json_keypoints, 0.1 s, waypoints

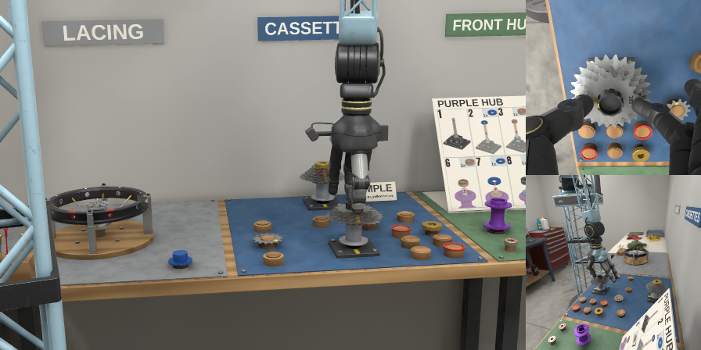R 570 274 112, -1 0 -100, 30 96 0, 49, tips 0 -38 175, 30 96 176, 0 34 178, -30 106 171. Base. Camera -48 -920 489, 32 92 -24, 94 -33 -2
{"arm": {"points": [571.1, 273.5, 232.5, 560.0, 240.7, 112.5, 580.4, 306.5, 112.5], "thumb": [0.0, -37.9, 175.4], "index": [30.3, 95.8, 175.8], "middle": [0.0, 34.4, 177.7], "ring": [-30.3, 106.4, 171.3]}, "base": [0.0, 0.0, 0.000]}

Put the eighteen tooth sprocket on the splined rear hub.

{"arm": {"points": [571.1, 273.6, 232.8, 562.2, 247.6, 112.8, 578.3, 299.8, 112.8], "thumb": [0.0, -38.4, 176.9], "index": [30.3, 99.7, 173.8], "middle": [0.0, 30.4, 177.7], "ring": [-30.3, 110.4, 168.3]}, "base": [0.3, 0.0, -0.001]}
